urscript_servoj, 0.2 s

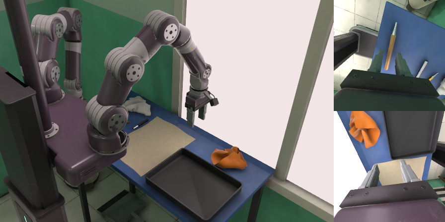R joints 7 28 18 100 0 35 -98, 450 -236 216, -1 0 -100, -100 -1 1, 60. L joints 29 33 53 113 0 -18 -110, 231 285 36, 0 0 -100, 99 16 0, 36. Torso joints 794. Base. Camera -444 -913 1041, 60 56 -58, 69 -72 1
servoj([0.1228, 0.4820, 0.3159, 1.7428, 0.0005, 0.6068, -1.7019]) # right
rq_move(92) # right
servoj([0.5135, 0.5693, 0.9264, 1.9657, 0.0017, -0.3201, -1.9243]) # left
rq_move(157) # left
set_torso([0.794])
set_base([0.000, 0.000, 0.0000])

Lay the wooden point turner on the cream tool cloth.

servoj([0.5145, 0.5791, 0.9297, 1.9563, 0.0018, -0.3239, -1.9253]) # left
